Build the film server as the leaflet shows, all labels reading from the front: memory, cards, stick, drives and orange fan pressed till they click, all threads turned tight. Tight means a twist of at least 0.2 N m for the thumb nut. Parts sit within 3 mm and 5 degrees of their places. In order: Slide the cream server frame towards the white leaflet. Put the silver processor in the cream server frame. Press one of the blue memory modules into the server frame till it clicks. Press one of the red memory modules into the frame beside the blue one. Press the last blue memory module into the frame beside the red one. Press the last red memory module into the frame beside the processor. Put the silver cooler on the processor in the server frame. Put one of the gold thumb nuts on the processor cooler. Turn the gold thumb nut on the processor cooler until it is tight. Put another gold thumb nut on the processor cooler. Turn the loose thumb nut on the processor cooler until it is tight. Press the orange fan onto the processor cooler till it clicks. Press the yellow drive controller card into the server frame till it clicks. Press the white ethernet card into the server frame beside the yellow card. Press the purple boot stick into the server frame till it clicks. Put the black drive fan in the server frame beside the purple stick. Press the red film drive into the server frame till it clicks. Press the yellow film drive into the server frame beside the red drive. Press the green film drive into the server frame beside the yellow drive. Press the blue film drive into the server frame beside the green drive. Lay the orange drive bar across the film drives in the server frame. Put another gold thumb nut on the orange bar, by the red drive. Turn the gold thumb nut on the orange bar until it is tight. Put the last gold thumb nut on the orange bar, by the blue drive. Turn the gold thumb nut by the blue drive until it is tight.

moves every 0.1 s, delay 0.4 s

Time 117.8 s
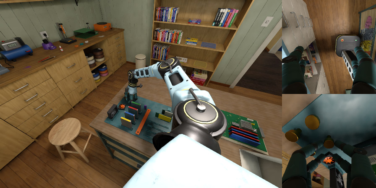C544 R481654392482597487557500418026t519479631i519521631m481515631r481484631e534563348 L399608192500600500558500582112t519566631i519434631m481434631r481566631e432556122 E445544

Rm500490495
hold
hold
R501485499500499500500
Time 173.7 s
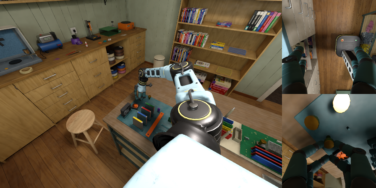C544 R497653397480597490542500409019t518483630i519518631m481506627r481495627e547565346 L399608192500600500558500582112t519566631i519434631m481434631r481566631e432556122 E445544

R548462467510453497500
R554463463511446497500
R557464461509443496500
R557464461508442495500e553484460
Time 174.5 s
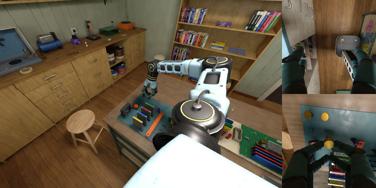C544 R520631382491599495594507468019t518483631i519518631m481506627r481495627e575553332 L399608192500600500558500582112t519566631i519434631m481434631r481566631e431556122 E445544

R525485483500474497500i499476489
Ri499476489
R504498497499495499500i499477489
Ri498477489
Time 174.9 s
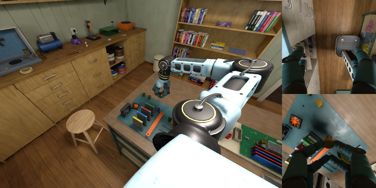C544 R536620371499600499597501526019t518483631i519518631m481506627r481495627e588549318 L399607192500600500558500582112t519566631i519434631m481434631r481566631e431556123 E445544

Ri498476489
Ri498477490
Ri498477490 B497500498
Ri498477490 B487501493
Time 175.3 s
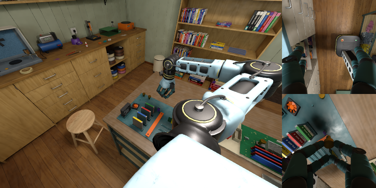C544 R539619369501600498593500537019t518483631i519518631m481506627r481495627e590549315 L399608192500600500558500582112t519566631i519434631m481434631r481566631e431556122 E445544

Ri498476489 B472502486
Ri498476489 B459503480
Ri498477490 B449504475
R504498496i498477490 B442505471
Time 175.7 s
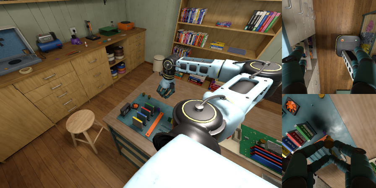C544 R540619369501600498593500537019t518483631i519518631m481506627r481495627e591549314 L399608191500600500558500582112t519566631i519434631m481434631r481566631e433556121 E445544

Ri498477489 B440505469
Ri498476489 B442505470
Ri498477489 B447504473
Ri497477490 B456503477
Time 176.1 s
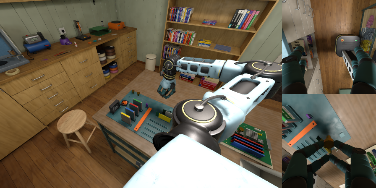C544 R540619369501600498593500537019t518483631i519518631m481506627r481495627e590549314 L399607191499600500558500582112t519566631i519434631m481434631r481566631e432557122 E445544

Ri497477490 B468502483
Ri497476489 B482502491
Ri497476489 B491500496
Ri497477489 B488497494
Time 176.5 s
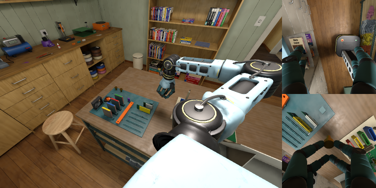C544 R539619369500600499593500537019t518483631i519518631m481506627r481495627e589549316 L398608192499600500558500582112t519566631i519434631m481434631r481566631e430557123 E445544

Ri497477490 B476494487
Rt501515494i497477489 B462492480
Ri497476489 B450490474
Ri497476489 B442489471
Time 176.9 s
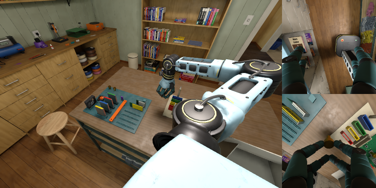C544 R540619369501600498593500537019t518483631i519517631m481506627r481495627e591549315 L399608192500600500558500582112t519566631i519434631m481434631r481566631e432556122 E445544

Ri497477490 B440489469
Ri497477490 B442489470
Ri497477490 B448490473
Ri497476489 B457491477
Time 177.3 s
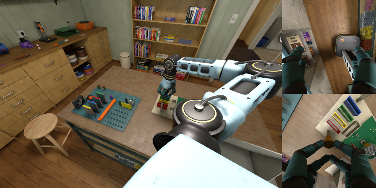C544 R540619369501600498593500537019t519483631i519517631m481506627r481495627e590549314 L399607191499600500558500582112t519566631i519434631m481434631r481566631e432557122 E445544

Ri497476489 B469494483
Ri497477490 B482496490
Ri497477490
Ri497477490
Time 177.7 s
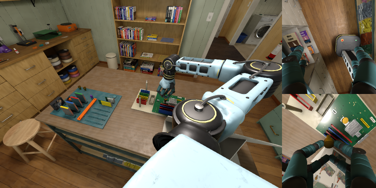C544 R539619369500600498593500537019t519483631i519518631m481506627r481495627e589549315 L398607192499600500558500582112t519566631i519434631m481434631r481566631e430557123 E445544

Ri497476489
Ri497476489
Ri497477490
Ri497477490
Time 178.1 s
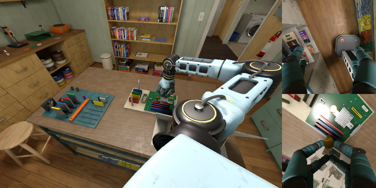C544 R539619369501600498593500537019t519483631i519518631m481506627r481495627e589549316 L398608192500600500558500582112t519566631i519434631m481434631r481566631e430556123 E445544

Ri497477490
Ri497476489
Ri497476489
Ri497477490
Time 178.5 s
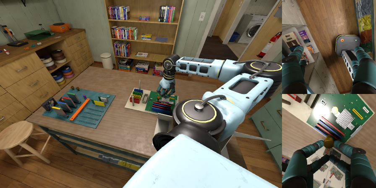C544 R539619369501600498593500537019t519483631i519518631m481506627r481495627e590549315 L399608192500600500558500582112t519566631i519434631m481434631r481566631e431556123 E445544

Ri497477490
Ri497477490
Ri497476489
R503501502500495499500i497476489
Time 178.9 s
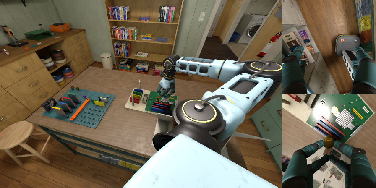C544 R539619369501600498593500537019t519483631i519518631m481506627r481495627e590549315 L399608192500600500558500582112t519566631i519434631m481434631r481566631e431556122 E445544

R509506506501485498500i497477490
R517512511501472497500i497477490
R524517517501460495500i497477490
R529520520500452493500i497476489e497501505
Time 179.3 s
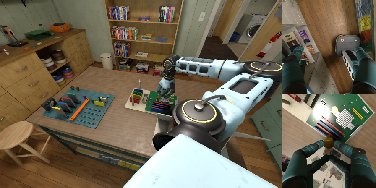C544 R540619369501600498593500538019t519483631i519517631m481506627r481495627e590549315 L399608192500600500558500582112t519566631i519434631m481434631r481566631e431556123 E445544

R531521522499448492500i497476489e495502508
R531522523498447492500i497477490e495503508
R532521523497447491500i497477490
R532521522496447491500i497477490
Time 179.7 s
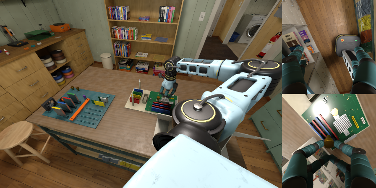C544 R546624374506600500571495571019t519483631i519518631m481506627r481495627e589548317 L399608192500600500558500582112t519566631i519434631m481434631r481566631e431556123 E445544

R532522522495447490500i497476490
R527523519495453491500i497476489
R520527514497465493500i497476489
R512525508498479496500i497476489
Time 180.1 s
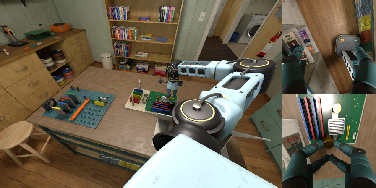C544 R557632382515599503517494598019t519483631i519518631m481506627r481495627e587549320 L399608192500600500558500582112t519566631i519434631m481434631r481566631e431556122 E445544

R506517503i497476489
Ri498476489
Ri498476489
R500499499i498476489
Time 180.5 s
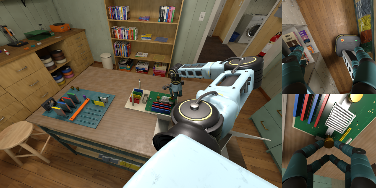C544 R565640388521598506472500596019t519483631i519518631m481506627r481495627e583550324 L399608192500600500558500582112t519566631i519434631m481434631r481566631e431556122 E445544

Ri498476489
Ri498476489
R501501499503500502500i498476489e505503495
R501502497505500504500i498476489e508502491
R501504497505500504500i498476489
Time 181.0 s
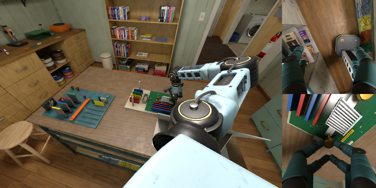C544 R565642388521597507469500595019t519483631i519518631m481506627r481495627e583550325 L399608192500600500558500582112t519566631i519434631m481434631r481566631e431556122 E445544

R501505497i498476489
R501506498i498476489
R500506499i498476489
R500506500i498476489
R500506500i498476489
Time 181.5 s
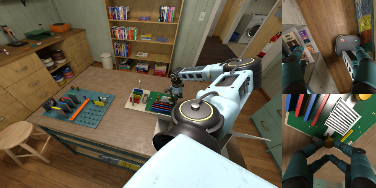C544 R566643388518598511469495595019t519483631i519518631m481506627r481495627e585550323 L399608192500600500558500582112t519566631i519434631m481434631r481566631e431556122 E445544

R500506499i498476489
R500506499i498476489
R500504499i498476489
R500499499i498476489
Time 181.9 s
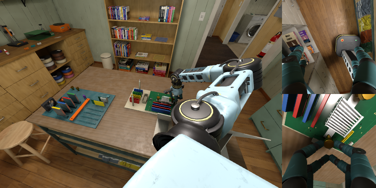C544 R566646388518598512469494595019t519483631i519518631m481506627r481495627e584551323 L399608192500600500558500582112t519566631i519434631m481434631r481566631e431556122 E445544

Ri498476489
Rt500514495i498476489
Ri498476489
Ri498476489
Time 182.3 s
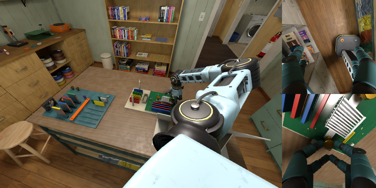C544 R566647388518598512469494595019t519483630i519518631m481506627r481495627e584551324 L399608192500600500558500582112t519566631i519434631m481434631r481566631e431557123 E445544

Ri498476489
R500499498500513500500i498476489
R500500494500537500500i498476489
R499500491500558500500i498475489
R497500490500571500500i498476489e491507511
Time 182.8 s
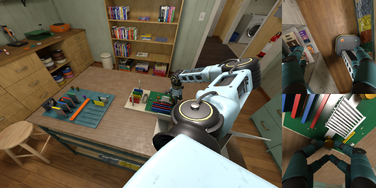C544 R566647388518598511469494595019t519483630i519518631m481506627r481495627e584551324 L399608192500600500558500582112t519566631i519434631m481434631r481566631e431556122 E445544

R496500490500575500500i498476489
R494500491500576500500i498476489
R492500492500577500500i498476489
R491500494500577500500t500513495i498475489
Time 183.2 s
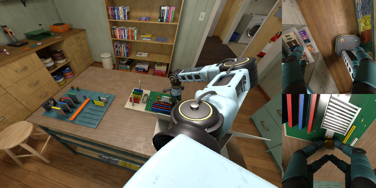C544 R566647386521598503512494599019t519483630i519518631m481506627r481495627e581552327 L399608192500600500558500582112t519566631i519434631m481434631r481566631e431556122 E445544

R490500496500577500500i498475489
R490499498500576500500i498475489e498503503
R490499500500576500500i498475489e501503501
R490500502500576500500i498475489e503502498
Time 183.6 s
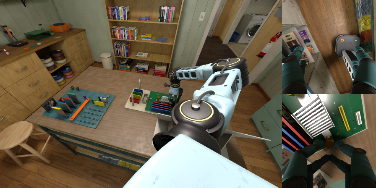C544 R564647383515598486584495553019t519484630i519518631m481506627r481495627e578553330 L399608192500600500558500582112t519566631i519434631m481434631r481566631e431556122 E445544

R491500504500577500500i498475489e505500496
R493499506500577501500i498475489e508499493
R494499507500577501500i498475489e510497490
R496499508500577501500i498475488e511494488
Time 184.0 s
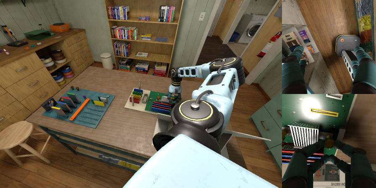C544 R560647383499598480595495468019t519484630i519518631m481506627r481495627e578554330 L399607192500600500558500582112t519566631i519434631m481434631r481566631e431556122 E445544

R499500508500577501500i498475489e511494489
R501500508500577501500i498475488
R503499508500576501500i498475489
R504499507500576500500i498476489
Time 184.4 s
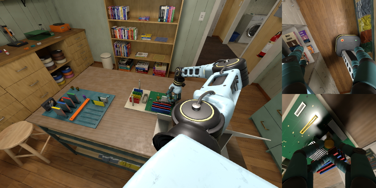C544 R557647385483598488535495406019t519483630i519518631m481506627r481495627e580553327 L399607192500600500558500582112t519566631i519434631m481434631r481566631e431556122 E445544

R506499506500577500500i498476489e503486495
R508499504501577500500i498476489
R508499502501577501500i498476489
R509499500501577501500i498476489
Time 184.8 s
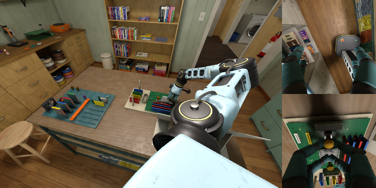C544 R558647389480598506449494414019t519483630i519517631m481506627r481495627e583549324 L399608192500600500558500582112t519566631i519434631m481434631r481566631e431556123 E445544

R508500499501565501500t500507498i499487496m500495498r500505498
R505500498500545501500t500501500i500501500m500499500r500499500
R503499499500524501500t500498500i500502500m500502500r500498500
R501500499t500496500i500504500m500504500r500496500
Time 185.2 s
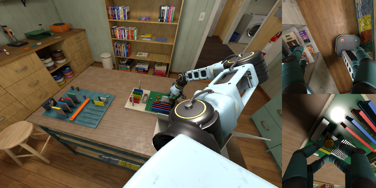C544 R561647391492598519401495485019t519483630i519517631m481506627r481495627e582544324 L399607192500600500558500582112t519566631i519434631m481434631r481566631e431556122 E445544

Rt500496500i500504500m500505500r500496500
Ri500502500
Rt500499500i500501500m500508502r500492502
R500499499m500509503r500490503
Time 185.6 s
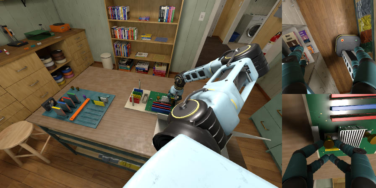C544 R563647391502598521406494534023t519480631i519520631m481508628r481492627e581542325 L399607192500600500558500582112t519566631i519434631m481434631r481566631e431556123 E445544

R500499499500496499500i500501500m500509503r500490503
R497499500501477496500m500506502e503504498
R493499500502454494500m500504501r500496501
R491498499502437495500
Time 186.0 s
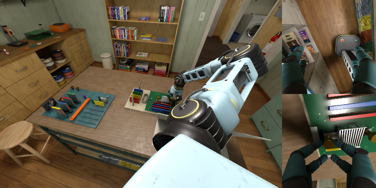C544 R563647391502598521407494535029t519477631i519522631m481514629r481486628e581542325 L399607192500600500558500582112t519566631i519434631m481434631r481566631e431556122 E445544

R491499497502430497500m500502500
R492499496501427499500r500499500
R492499495501426500500e508517494
R493499493501426500500e506520497
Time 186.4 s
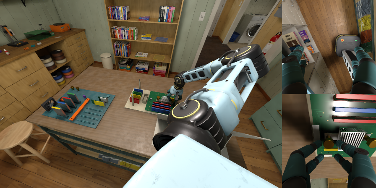C544 R562647391499598522400498505030t519477631i519523631m481521631r481478631e582543324 L399607192500600500558500582112t519566631i519434631m481434631r481566631e431556122 E445544

R494499492501426500500
R497499491500426500500
R499499490500425500500
R500499490500425500500
